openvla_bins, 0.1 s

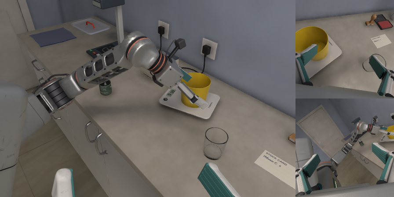R -2 74 226, -36 -51 78, 88 10 47, 144. L 167 -23 772, 74 43 52, 19 61 -77, 144. Camera 1520, -1 -79 -61

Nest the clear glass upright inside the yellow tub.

128 128 128 128 128 128 255 131 140 113 128 133 134 255
